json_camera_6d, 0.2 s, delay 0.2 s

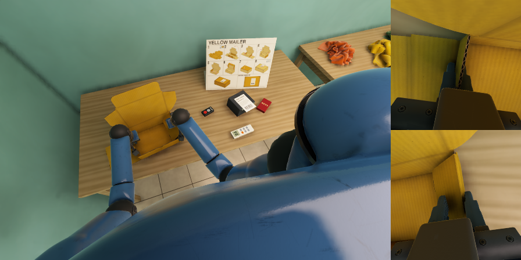R -121 -38 881, -27 7 96, 88 -38 28, 31. L -345 66 890, -11 24 96, 91 -36 19, 6. Base. Camera 831, 0 -48 -88
{"right": {"position": [-0.121, -0.038, 0.881], "rotation": [-0.380, -0.924, -0.038, 0.885, -0.375, 0.276], "gripper": 0.031}, "left": {"position": [-0.345, 0.066, 0.890], "rotation": [-0.391, -0.902, 0.180, 0.914, -0.358, 0.192], "gripper": 0.006}, "base": [0.000, 0.000, 0.000]}

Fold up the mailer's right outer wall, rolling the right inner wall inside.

{"right": {"position": [-0.119, -0.034, 0.890], "rotation": [-0.387, -0.922, -0.031, 0.886, -0.381, 0.264], "gripper": 0.045}, "left": {"position": [-0.345, 0.067, 0.893], "rotation": [-0.388, -0.902, 0.188, 0.915, -0.352, 0.198], "gripper": 0.000}, "base": [0.000, 0.000, 0.000]}
